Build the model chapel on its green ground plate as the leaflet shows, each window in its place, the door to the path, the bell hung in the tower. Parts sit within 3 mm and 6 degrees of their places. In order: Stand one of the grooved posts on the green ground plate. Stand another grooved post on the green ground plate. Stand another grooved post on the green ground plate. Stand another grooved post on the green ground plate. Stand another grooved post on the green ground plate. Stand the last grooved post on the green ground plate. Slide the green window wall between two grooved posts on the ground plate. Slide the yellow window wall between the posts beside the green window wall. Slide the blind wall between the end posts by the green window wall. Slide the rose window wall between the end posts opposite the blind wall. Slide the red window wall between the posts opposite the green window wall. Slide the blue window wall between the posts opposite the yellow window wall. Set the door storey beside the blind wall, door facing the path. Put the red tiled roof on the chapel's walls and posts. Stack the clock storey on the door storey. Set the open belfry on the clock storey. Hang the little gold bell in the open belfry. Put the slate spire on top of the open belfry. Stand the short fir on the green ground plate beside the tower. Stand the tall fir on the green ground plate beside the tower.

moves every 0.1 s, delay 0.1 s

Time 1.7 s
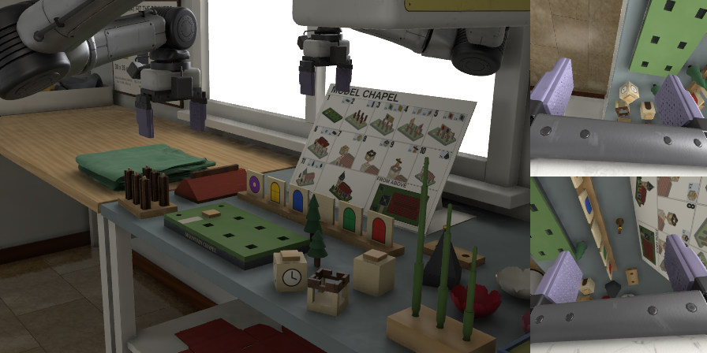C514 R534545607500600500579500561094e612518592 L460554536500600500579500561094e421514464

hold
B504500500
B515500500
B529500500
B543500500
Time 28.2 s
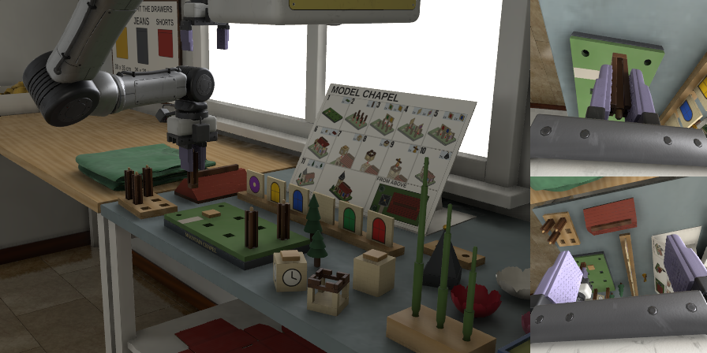C514 R462526669500600500579500561094e538494643 L467584586500600501581500559018e417535520

L542502463e516516488
L543501463500499500500e517516489
L542501463
L541502463
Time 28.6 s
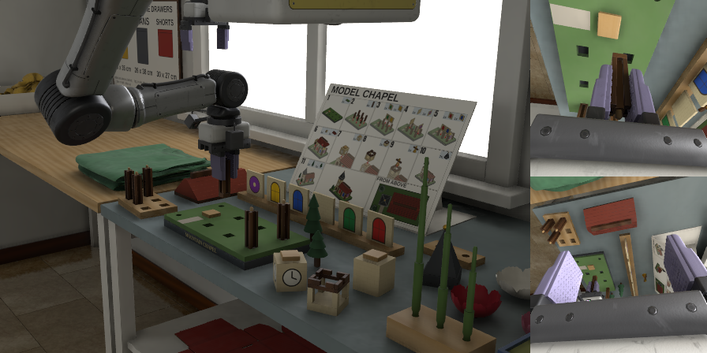C514 R462526669500600500579500561094e538494643 L485585570500600500580500560018e424542515

L535506469
L527510476
L515513486
L506513495e504502497
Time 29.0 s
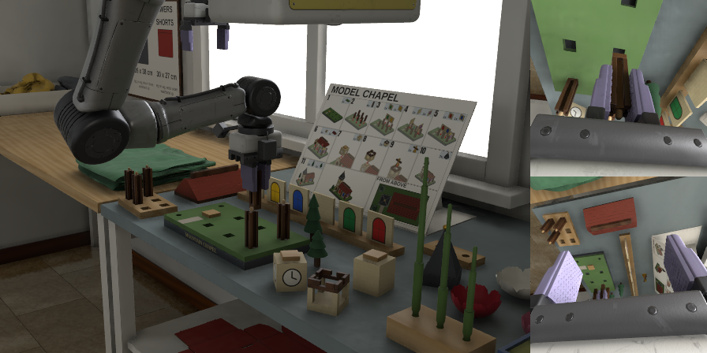C514 R463526669500600500579500561094e538494643 L499588557500600500580500560018e432548511

L501509500
hold
hold
hold
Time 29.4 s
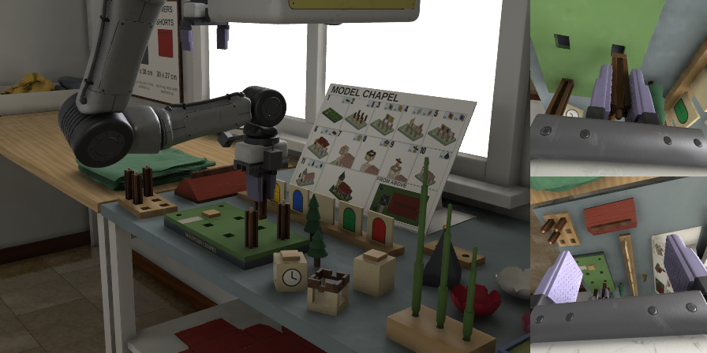C514 R462526669500600500579500561094e538494643 L500591557500600500580500560018e432548511

L499503499
L499507499
L499509499
L500508500
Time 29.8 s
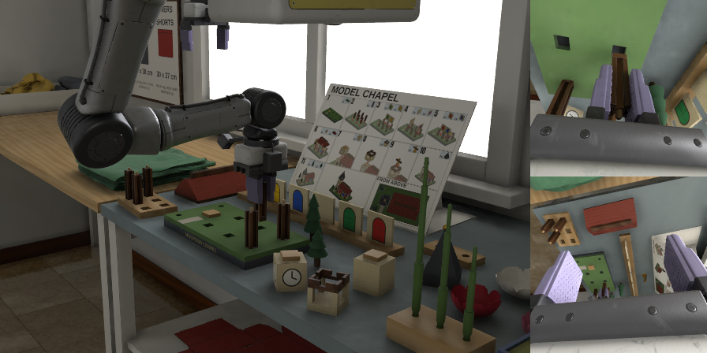C514 R462526669500600500579500561094e538494643 L499592557500600500580500560018e432548510

L500507500
L500507500
L500506500
L500506500
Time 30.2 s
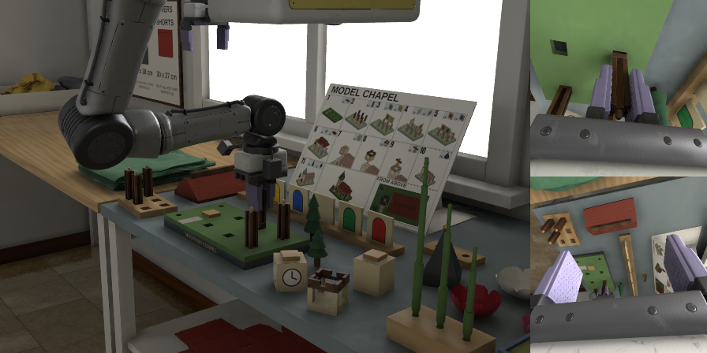C514 R462526669500600500579500561094e538494643 L499596557500600500580500560018e432548510

L500507500
L500506499
hold
L500501499
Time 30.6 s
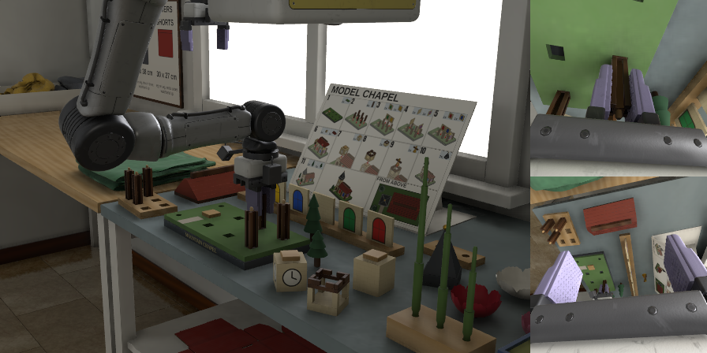C514 R462526669500600500579500561094e538494643 L499598557500600500580500560018e433549509

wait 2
L500501500499499500510
hold
L500501499500500500500
hold
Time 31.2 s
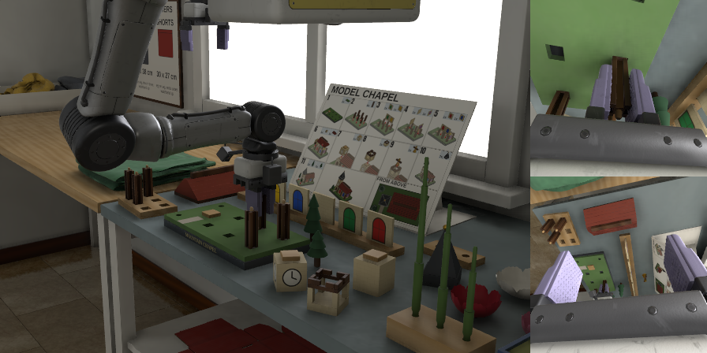C514 R462526669500600500579500561094e538494643 L499598557500600500580500560023e433549509

hold
L500499501
hold
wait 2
L500490500500500500503
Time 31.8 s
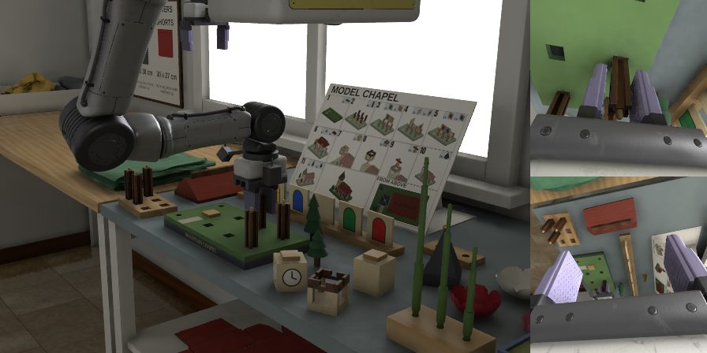C514 R462526669500600500579500561094e538494643 L499598557500600500580500560028e433549509

L500479500e495497506
L499466501e494495510
L495460504e493493511
L481469514e486489510
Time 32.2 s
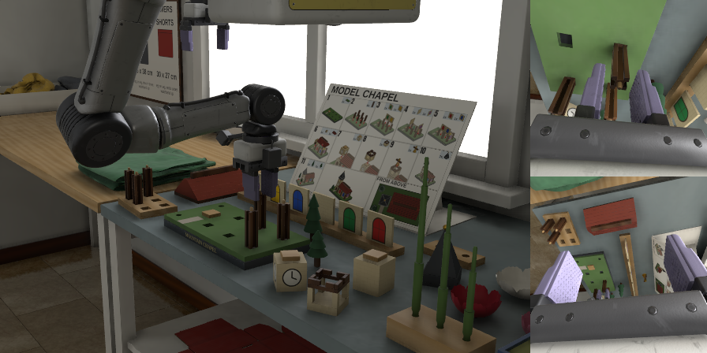C514 R462526669500600500579500561094e538494643 L499588557500600500580500560031e431547511

L466485523e478486508
L457495528500501500500
L456499530
L457501530500501500500
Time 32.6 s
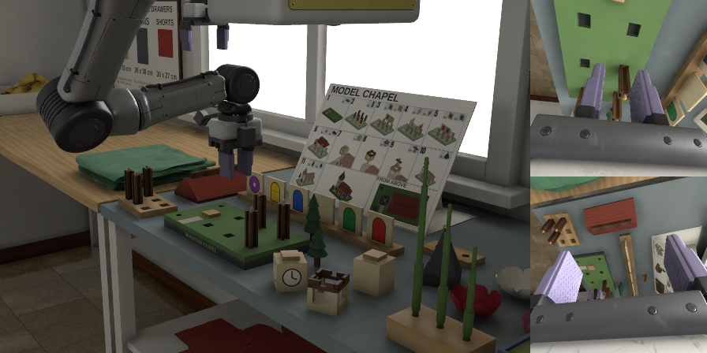C514 R462526669500600500579500561094e538494643 L482581568500600500580500559031e420540515

L457501530500501500500
L456501530500502500500
L456501530e482482508
L456501529500501500500
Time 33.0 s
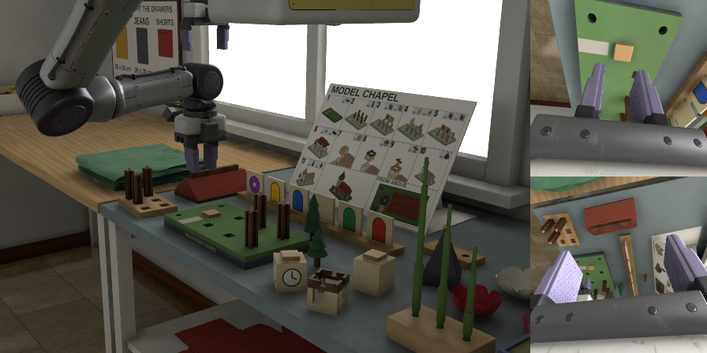C514 R462526669500600500579500561094e538494643 L463582581500600500582500558031e413533517

L456500530500501500500
L457500529500501500500
L457500530
L457501530501501501500
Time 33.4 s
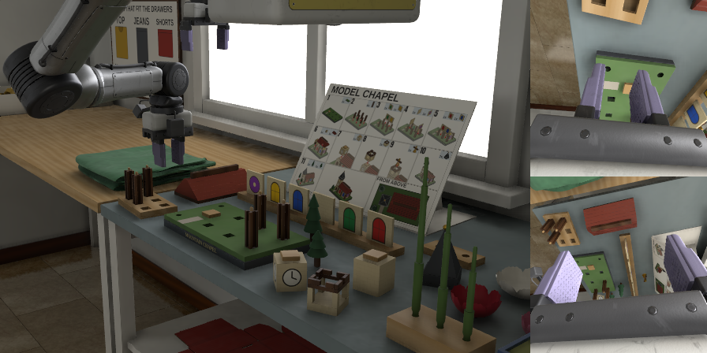C514 R463526669500600500579500561094e538494643 L444582594501600500582500557031e408527521

L459502529
L466506523500501500500e499489514
L475511516500501500500
L486514509
